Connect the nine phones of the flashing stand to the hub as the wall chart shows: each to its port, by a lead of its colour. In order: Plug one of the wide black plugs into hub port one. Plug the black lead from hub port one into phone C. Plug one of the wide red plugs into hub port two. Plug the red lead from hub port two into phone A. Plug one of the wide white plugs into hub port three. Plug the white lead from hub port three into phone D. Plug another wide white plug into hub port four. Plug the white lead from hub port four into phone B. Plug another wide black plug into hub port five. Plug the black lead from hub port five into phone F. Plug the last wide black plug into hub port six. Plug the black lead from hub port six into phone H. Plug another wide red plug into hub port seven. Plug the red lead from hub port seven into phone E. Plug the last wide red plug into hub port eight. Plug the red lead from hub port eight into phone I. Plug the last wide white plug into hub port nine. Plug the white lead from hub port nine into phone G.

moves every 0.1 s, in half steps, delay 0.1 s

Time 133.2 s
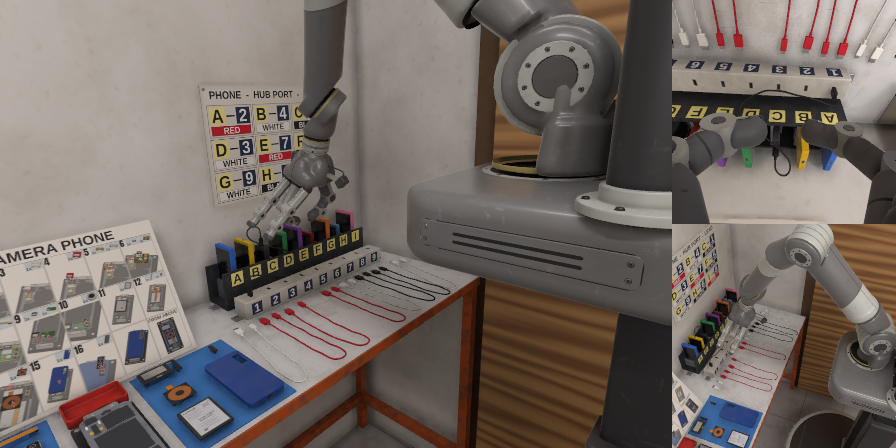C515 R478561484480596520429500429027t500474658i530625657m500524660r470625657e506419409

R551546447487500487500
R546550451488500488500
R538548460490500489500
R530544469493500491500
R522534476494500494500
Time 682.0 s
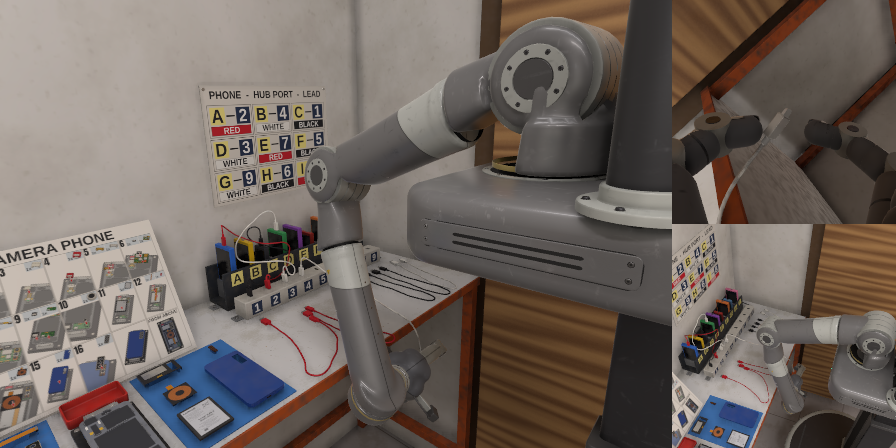C515 R542643461546536582429569510033t500470658i530625657m500527660r470624657e498527440

hold
hold
hold
hold
hold
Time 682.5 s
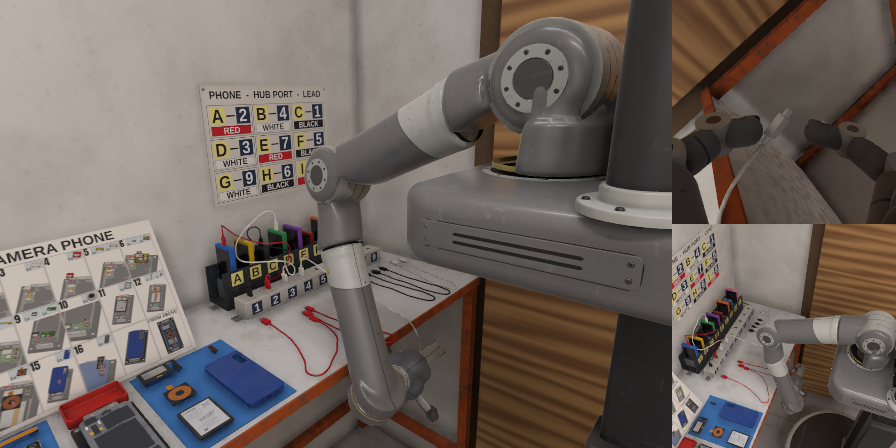C515 R542643461546536582429569510033t500470658i530625657m500527660r470624657e498527440

hold
hold
R500508500e503510502
R500522500e503524502
R502530501e500532500
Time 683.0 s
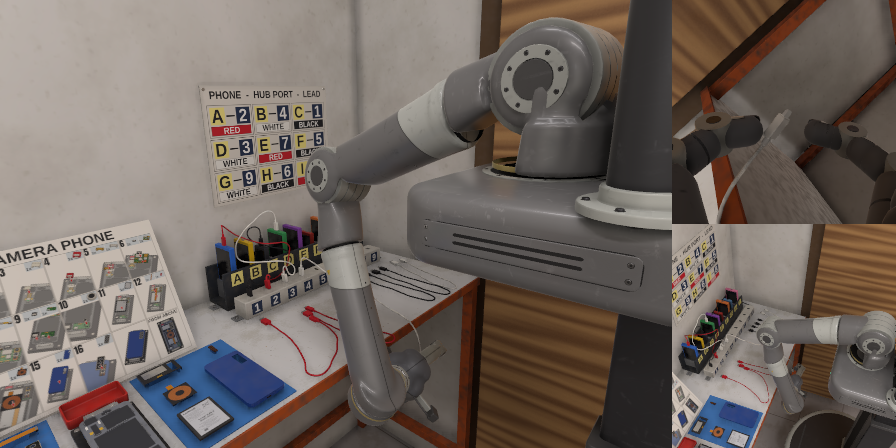C515 R542644461546536582429569510033t500470658i530625657m500527660r470624657e498528440

R501526503e498528499
R500514500e500516500
hold
hold
hold
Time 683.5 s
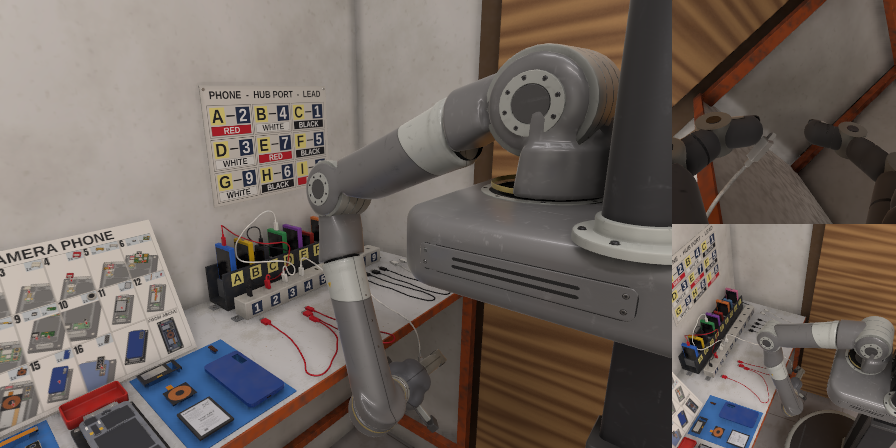C515 R542649461546535582429569510033t500470658i530625657m500527660r470624657e498533440

R501500494t500503500m500498500
R501498487502500501500t500502499m500497499
R501492475t500506498i500497503m500491497r500495504
R497488466t500501499i500499500m500498499r500501500
R490486462499500502500t500505498i500497502m500493497r500496504
